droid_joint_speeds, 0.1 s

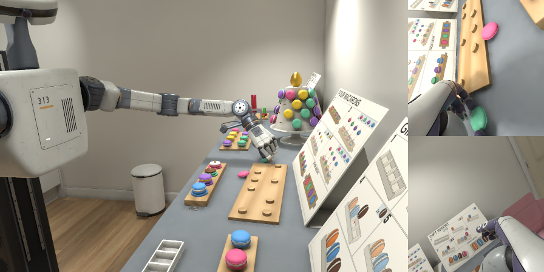R joints -7 47 76 128 -87 85 -111, 351 -447 346, 61 73 -31, 77 -63 7, 96, tips 15 -12 123, 21 106 124, 4 106 125, -13 107 122, -28 104 102. L joints 62 57 -64 68 101 -51 -76, 670 399 0, 36 16 -92, -40 92 0, 21, tips 17 -21 106, 17 -69 107, 6 -43 73, -10 -40 65, -21 -39 59. Torso joints 597. Base. Camera 725 -673 377, -26 94 -24, 97 25 -7

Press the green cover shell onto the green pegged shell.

[0.00, 0.00, 0.00, 0.00, 0.00, 0.00, 0.00, 0.00, 0.000, 0.000, 0.000, 0.000, 0.000, 0.000, 0.000, 0.000, 0.000, 0.000, 0.000, 0.000, 0.000, 0.000, 0.000, 0.03, 0.01, 0.00, 0.02, -0.01, -0.03, 0.03, 0.94, 0.000, 0.000, 0.000, 0.000, 0.000, 0.000, 0.000, 0.000, 0.000, 0.000, 0.000, 0.000, 0.002, -0.003, -0.015, 0.000, 0.000, 0.000, 0.00]
